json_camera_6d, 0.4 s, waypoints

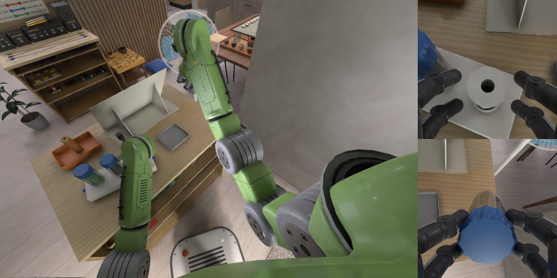R -67 -246 642, -10 2 99, 69 -72 9, 37, tips 19 -27 146, 18 26 145, -18 28 145, -18 -28 145. L -327 64 677, -48 13 86, 64 -63 45, 55, tips 18 35 147, 18 -35 146, -18 -35 147, -18 36 147. Base. Camera 716, 0 -59 -81
{"right": {"position": [-0.067, -0.246, 0.642], "rotation": [-0.721, -0.690, -0.058, 0.685, -0.723, 0.089], "gripper": 0.037, "thumb": [0.019, -0.027, 0.146], "index": [0.018, 0.026, 0.145], "middle": [-0.018, 0.028, 0.145], "ring": [-0.018, -0.028, 0.145]}, "left": {"position": [-0.327, 0.064, 0.677], "rotation": [-0.602, -0.768, -0.218, 0.635, -0.626, 0.452], "gripper": 0.055, "thumb": [0.018, 0.035, 0.147], "index": [0.018, -0.035, 0.146], "middle": [-0.018, -0.035, 0.147], "ring": [-0.018, 0.036, 0.147]}, "base": [0.000, 0.000, 0.000]}

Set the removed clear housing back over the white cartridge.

{"right": {"position": [-0.138, -0.188, 0.617], "rotation": [-0.814, -0.578, 0.047, 0.575, -0.794, 0.199], "gripper": 0.022, "thumb": [0.017, 0.006, 0.132], "index": [0.022, -0.020, 0.119], "middle": [-0.014, -0.021, 0.116], "ring": [-0.014, 0.020, 0.118]}, "left": {"position": [-0.325, 0.016, 0.616], "rotation": [-0.603, -0.768, -0.217, 0.635, -0.626, 0.453], "gripper": 0.055, "thumb": [0.018, 0.035, 0.147], "index": [0.018, -0.035, 0.147], "middle": [-0.018, -0.035, 0.147], "ring": [-0.018, 0.035, 0.147]}, "base": [0.000, 0.000, 0.000]}
